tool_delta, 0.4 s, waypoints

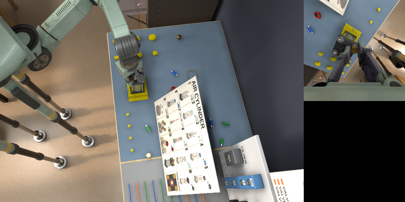R -65 937 422, 0 100 0, -80 0 -60, 19. Base. Camera 1938, 2 95 33, 100 -2 0

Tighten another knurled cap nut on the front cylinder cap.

R500500500500500612492 B500500500
